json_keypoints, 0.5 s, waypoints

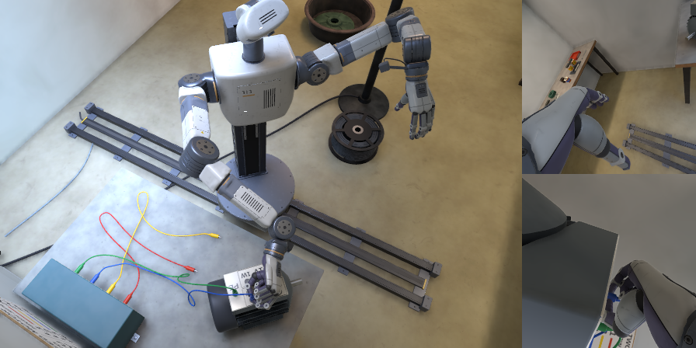R 799 -201 218, 29 -88 -37, 96 28 9, 3, tips 17 34 106, 18 59 108, 7 45 63, -10 43 56, -22 42 51. L 429 401 388, 0 0 -100, -100 0 0, 96, tips 15 12 123, 21 -106 124, 4 -106 125, -13 -107 122, -28 -104 102. Base. Camera 1047 -225 1289, -51 13 -85, 25 97 -1
{"right": {"points": [763.8, -95.2, 261.5, 788.1, -204.3, 216.4, 810.2, -197.8, 218.6], "thumb": [16.6, 33.6, 106.3], "index": [18.3, 58.6, 107.9], "middle": [6.6, 44.9, 62.5], "ring": [-10.4, 43.0, 55.6], "little": [-22.0, 41.7, 50.7]}, "left": {"points": [429.1, 401.0, 507.6, 371.1, 401.0, 387.6, 487.1, 401.0, 387.6], "thumb": [15.0, 12.0, 123.1], "index": [21.1, -105.6, 124.2], "middle": [4.0, -106.2, 125.3], "ring": [-12.5, -106.9, 121.5], "little": [-28.1, -104.4, 102.2]}, "base": [0.0, 0.0, 0.000]}

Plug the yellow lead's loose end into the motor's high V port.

{"right": {"points": [753.4, -78.7, 274.4, 772.3, -187.9, 225.9, 802.6, -179.6, 229.2], "thumb": [17.0, 27.9, 106.2], "index": [17.2, 65.0, 107.6], "middle": [6.6, 44.2, 70.8], "ring": [-10.4, 40.5, 63.3], "little": [-21.1, 39.8, 56.8]}, "left": {"points": [429.3, 400.9, 507.5, 371.3, 400.9, 387.5, 487.3, 400.9, 387.5]}}
